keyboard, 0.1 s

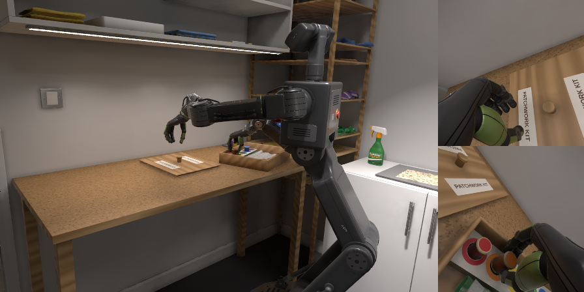R 96 394 1660, -8 97 21, -86 -17 49, 22, tips 16 28 124, 24 67 125, 6 64 125, -10 43 56, -22 42 51. L -196 317 1511, 0 100 0, 91 0 -42, 31, tips 15 -24 124, 21 -70 125, 4 -70 126, -13 -70 122, -27 -72 109. Base. Camera 453, 1 22 98, 100 -3 0

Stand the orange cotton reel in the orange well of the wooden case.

R> d1 s1 x15
